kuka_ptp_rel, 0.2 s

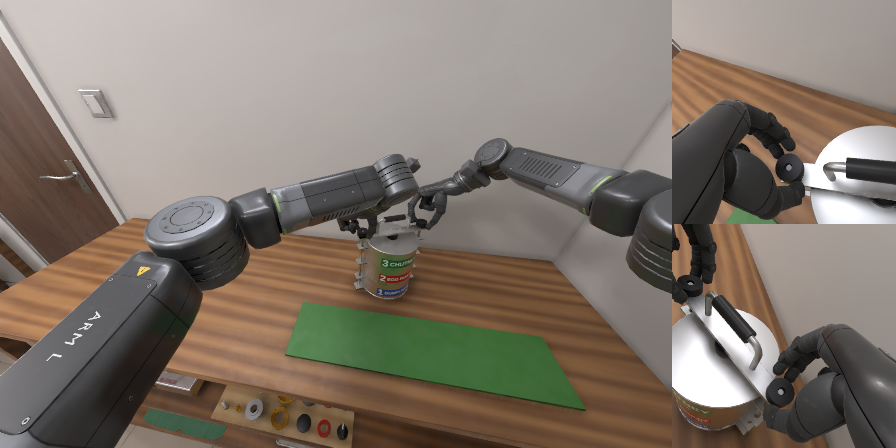R joints -66 146 59 48 148 -63 -36, 641 -245 215, -16 19 -97, 76 65 1, 31, tips 15 24 124, 24 70 126, 6 70 125, -10 40 66, -22 39 60. L joints 103 -6 -88 62 59 -97 114, 599 -75 214, 17 -18 -97, -70 -71 1, 32, tips 15 -23 124, 24 -70 126, 7 -70 126, -10 -40 66, -21 -39 60. Torso joints 262. Base. Head -1 29. Camera 119 -3 551, 84 -1 -55, -1 -100 0

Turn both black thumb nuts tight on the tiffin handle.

R: PTP_REL {A1 2.16, A2 -1.47, A3 -2.32, A4 4.66, A5 -1.64, A6 5.05, A7 6.47}
R: GRIP(21.8)
R: SET_thumb({thumb_x 0.0, thumb_y 1.5, thumb_z 0.0})
R: SET_index({index_x 0.0, index_y -3.6, index_z 0.0})
R: SET_middle({middle_x 0.0, middle_y -3.6, middle_z 0.0})
L: PTP_REL {A1 -0.20, A2 2.25, A3 0.52, A4 3.25, A5 -0.17, A6 2.52, A7 -3.74}
L: GRIP(22.1)
L: SET_thumb({thumb_x 0.0, thumb_y -0.8, thumb_z 0.0})
L: SET_index({index_x 0.0, index_y 3.0, index_z 0.0})
L: SET_middle({middle_x 0.0, middle_y 3.0, middle_z 0.0})
